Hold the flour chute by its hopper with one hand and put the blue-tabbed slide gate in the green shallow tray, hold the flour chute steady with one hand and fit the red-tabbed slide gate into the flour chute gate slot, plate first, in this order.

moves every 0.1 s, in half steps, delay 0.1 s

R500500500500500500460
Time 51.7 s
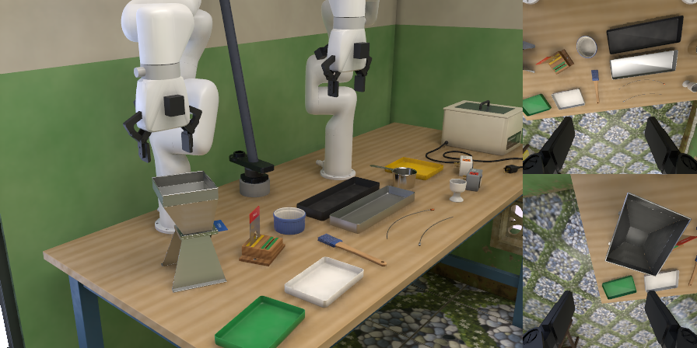C520 R450581514500600500577500564089e448523620 L551566593500600500577500564089e561521697

R506500496500498498460
R513500487498496494460
R526500476495492488460
R537500465493490483460
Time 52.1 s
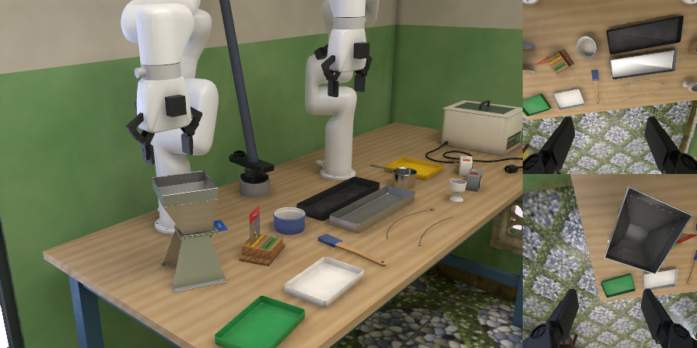C520 R453581510505600498574497567069e447522619 L551566593500600500577500564089e561521697

R545500460492488479460
R545500458490486479460
R539498463491488483500
R530500474493492487500
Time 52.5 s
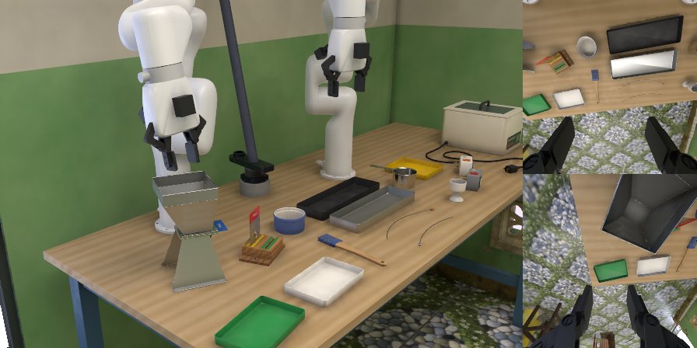C520 R461581503517598494568493573037e444521614 L551566593500600500577500564089e561521697

R517500485497496490500
hold
R502500498
hold
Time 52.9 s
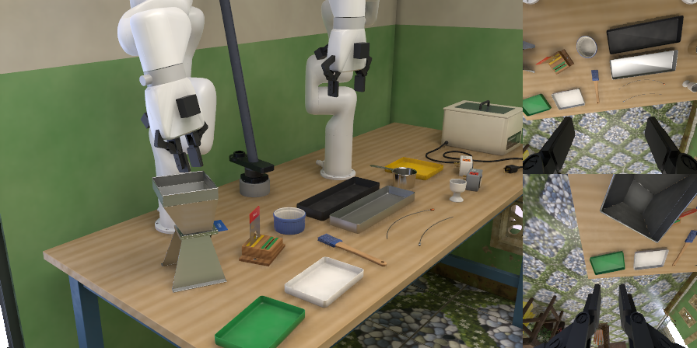C520 R463581501521597493567491574024e444521612 L551566593500600500577500564089e561521697

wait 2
R502500500500496500500
R508500501504490498500
R516504503507480493500
R524508502511472491500e475496460
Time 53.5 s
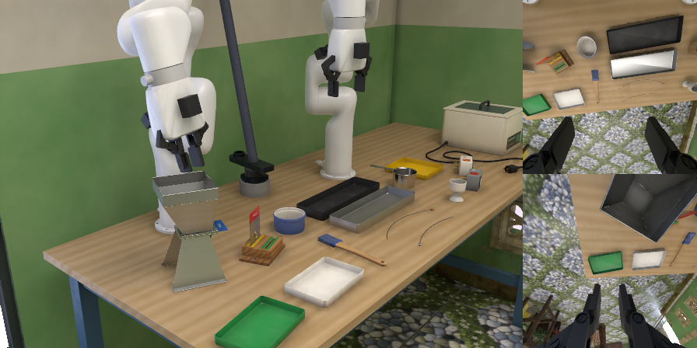C520 R465582502524597498559487579024e443521610 L551566593500600500577500564089e561521697

R530512504515462491500e469496442
R537522505521454490500e474500424
R541534507525446490500
R545546508529438490500
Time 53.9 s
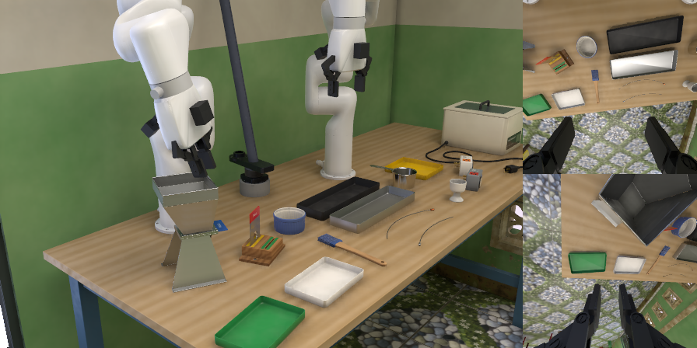C520 R471585502528595517534474590024e438520597 L551566593500600500577500564089e561521697

R549558514531432491500e521524388
R556570520536426497500e549536386
R558578527536424503500e582550393
R561580537537420509500e607562409
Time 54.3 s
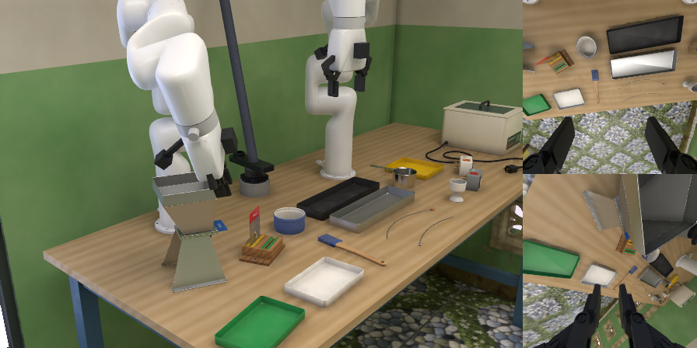C520 R482598506514586549489452587024e446527575 L551566593500600500577500564089e561521697

R564572545535418515500e631574435
R569560557534416523500e650586464
R569550561532416529500e662602495
R563544557533422533500e662620517
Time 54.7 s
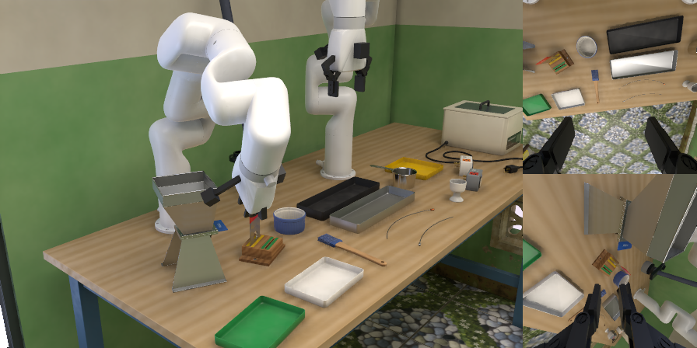C520 R496612517465568564454428551024e473543567 L551566593500600500577500564089e561521697

R539544539529434536500e645636526
R515548517525450534500e612642523
R498548502521464530500e582642516
R494546498520470528500e557634511 L500500500
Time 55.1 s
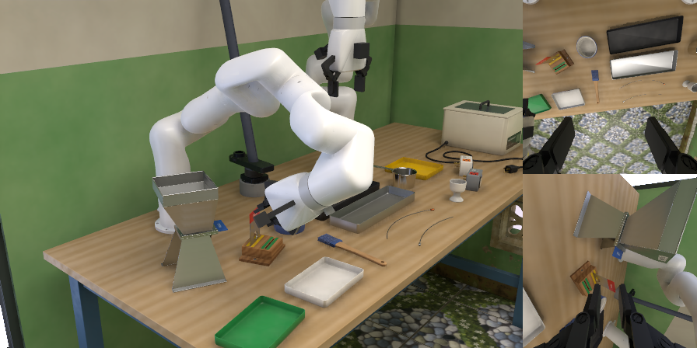C520 R499620520435550557457414526024e497569571 L551566593500600500577500564089e561521697

R498542502518472527500e541624513
R505538510516474525500e527612514
R507532513516476523500e517596517 L500500500
R509528515514478521500e509580515
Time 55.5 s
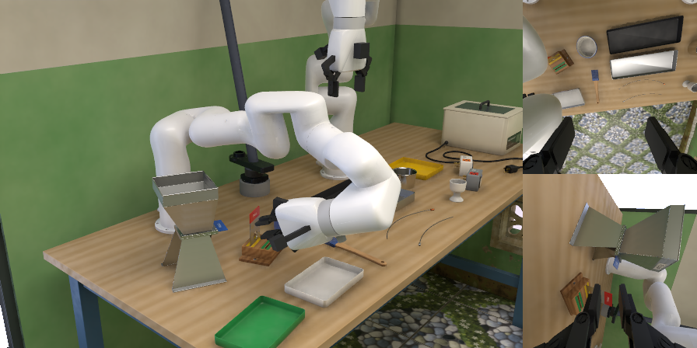C520 R500628522417529547470405506024e503591575 L551566593500600500577500564089e561521697

R509524515511484517500e505562514
R507518513507488511500e501544510
R505512508505492508500
hold
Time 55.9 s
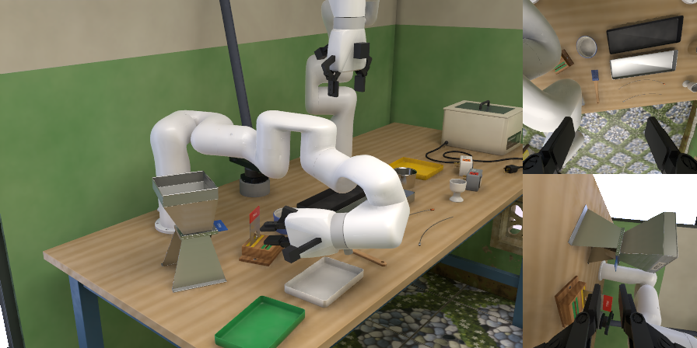C520 R502631525412521542477403500024e504601577 L551566593500600500577500564089e561521697

hold
hold
R493498509500500504500 L487494489498500502500
R482494520501498508500 L472488476496502504500
R471490534499494516500 L449478460492504505500
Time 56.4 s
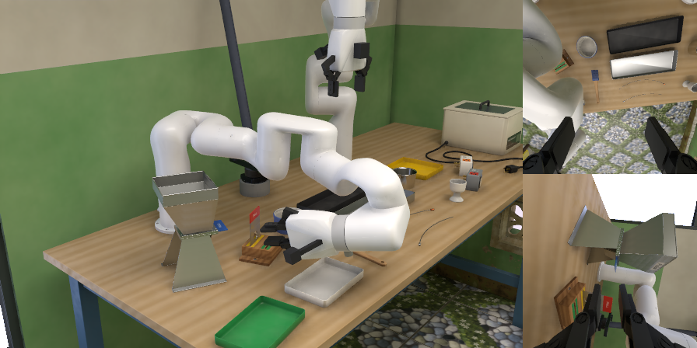C520 R500631526411519542479402500024e505602581 L550565592499600499577501564089e561521695

R461484543498490520500 L436474447491506507500
R456482550498490522500e513538609 L421472438487508507500
R456480548498490522500e506528600 L416476434487508507500
R463484539498492520500e502512576 L409476435487508507500
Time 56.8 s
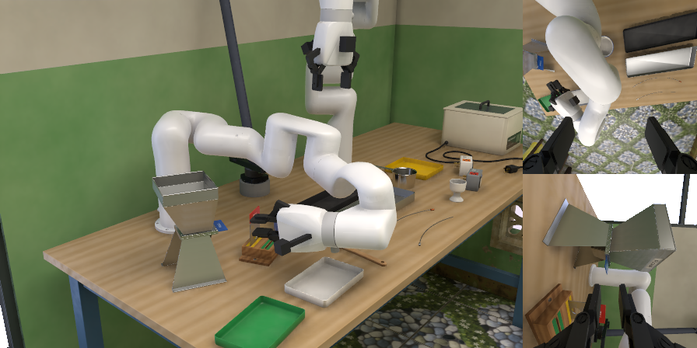C520 R493628534407508537492400500024e508608600 L537560581495600493579509560089e559524686

R476488526499494514500e500498552 L410482435486506505500
R487496515e500498526 L409490435484508503500
L405498439484508501500
L405506441484508499500
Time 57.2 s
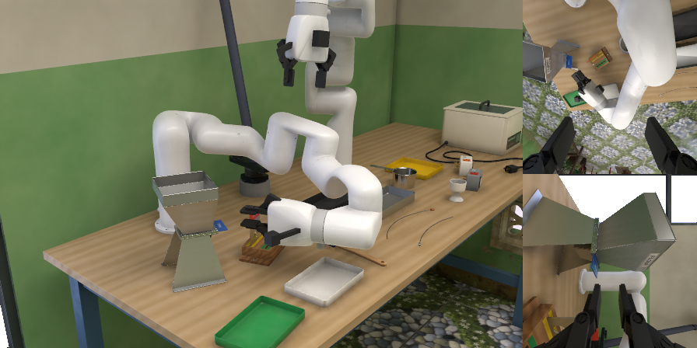C520 R488626539406500534500400500024e509607607 L516557567491598483582517554089e554530674

L403514446484508497460
L402524450483510493460
L404534456483508491460
L406546459483508489500
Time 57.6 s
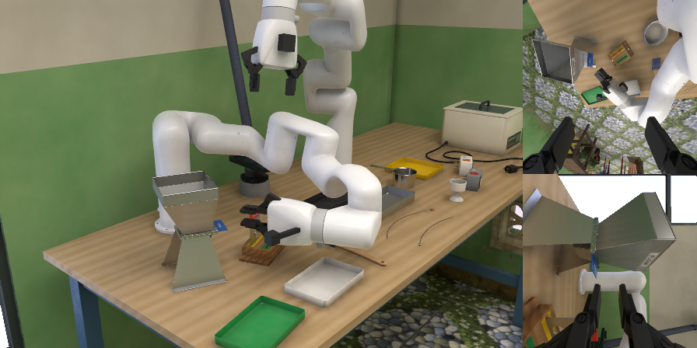C520 R489626539406500534500400500024e509607607 L497562558493596473586520547085e545538664

L409556465483508485460
L416566473485508483460
L418572480484506481460
L427578486484504479465
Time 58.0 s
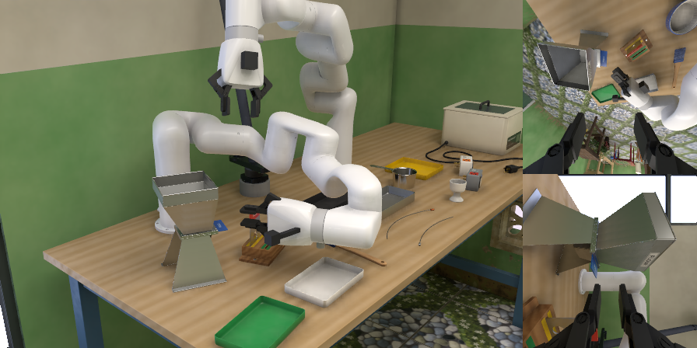C520 R489626539406500534500400500024e509607607 L480574552501593464590515541051e535546660

L427582494486506477500
L440584497486504477500
L448580500488504479500
L462562501491502483500
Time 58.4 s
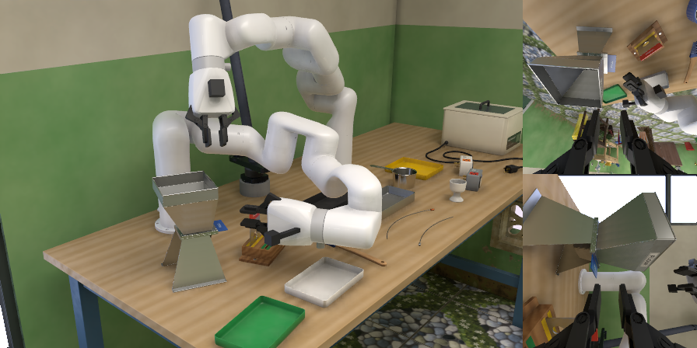C520 R489626539406500534500400500024e509607607 L468588551512589457592506538025e526553660

L474544502495502486500
L488518501
hold
L500502500
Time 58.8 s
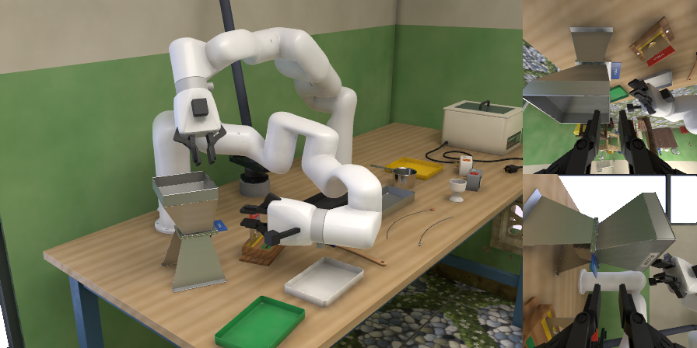C520 R489626539406500534500400500024e509607607 L464596552518587454593500536025e522556660

hold
hold
L504512494
L507522487
L511534483
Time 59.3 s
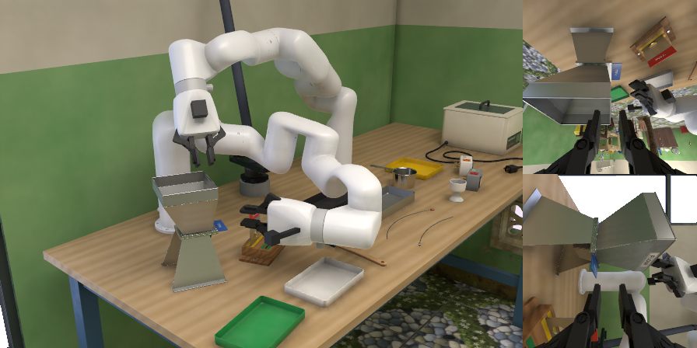C520 R489626539406500534500400500024e509607607 L464598551518587454593500536025e522557660

L509536481
L507532483498500500500
L507526485
L503514492
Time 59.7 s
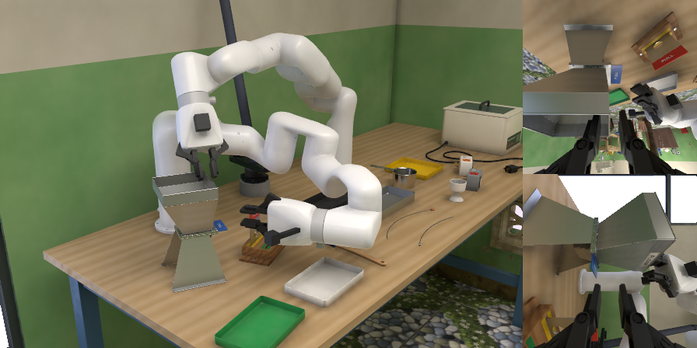C520 R489626539406500534500400500024e509607607 L466604548518587453593500536025e523558658

hold
hold
L500500500500500500475
hold
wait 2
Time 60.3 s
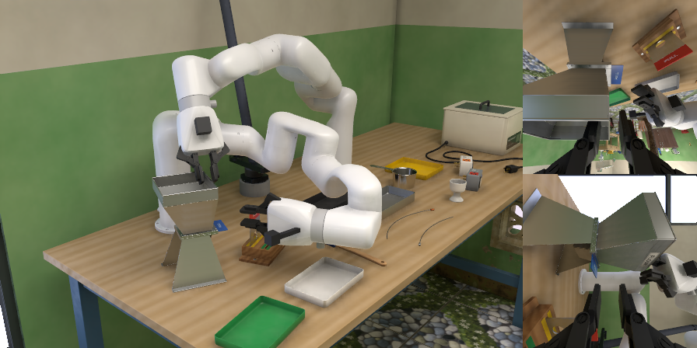C520 R489626539406500534500400500024e509607607 L466605547518586453593500536025e523559658

hold
hold
hold
hold
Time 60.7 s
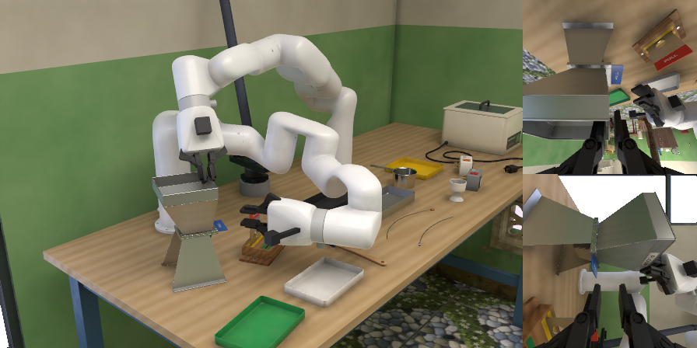C520 R489626539406500534500400500024e509607607 L466605547518586453593500536002e523559658

hold
hold
hold
hold
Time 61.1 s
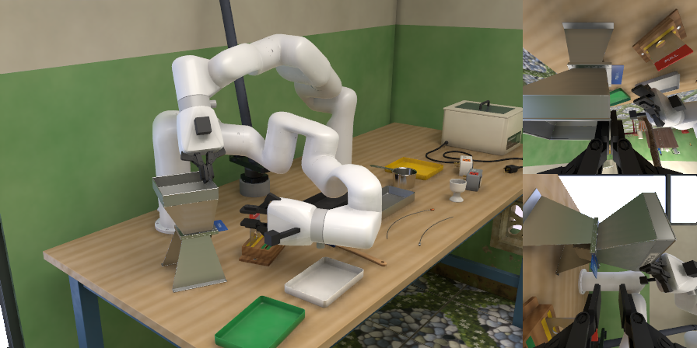C520 R489626539406500534500400500024e509607607 L466605547518586453593500536002e523559658

L502500500500502500500
L504500498500506500500
L506500496500512500500
L507500493500518500500
L507500491500522500500
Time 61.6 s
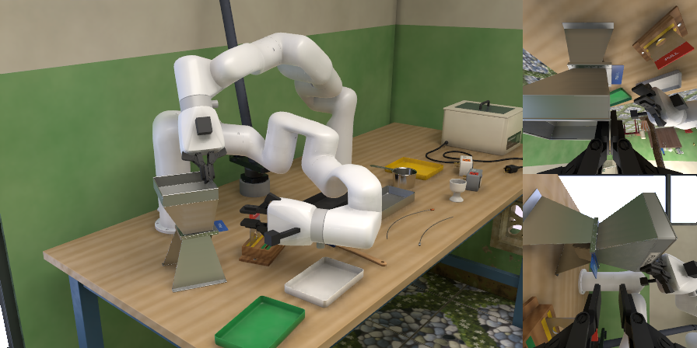C520 R489626539406500534500400500024e509607607 L467605546515586452595500530002e526555658

L507500491500524500500
L507500491500524500500
L507500491500522500500
L505500494500516500500
